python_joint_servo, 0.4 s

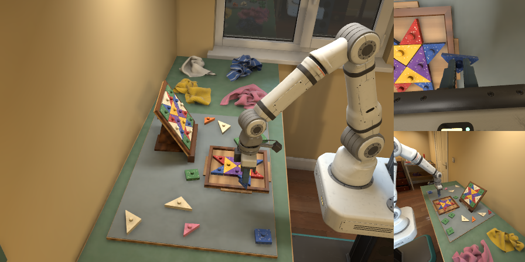R joints -23 15 118 0 47 20, 463 175 89, 0 0 -100, -5 100 0, 12. Torso joints 451. Base. Camera 522 1093 925, 10 -81 -58, -99 -13 2
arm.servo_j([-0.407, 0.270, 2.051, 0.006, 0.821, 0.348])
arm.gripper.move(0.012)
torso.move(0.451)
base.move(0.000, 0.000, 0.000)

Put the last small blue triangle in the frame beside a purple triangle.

arm.servo_j([-0.196, 0.270, 2.049, -0.008, 0.824, -0.307])
arm.gripper.move(0.008)
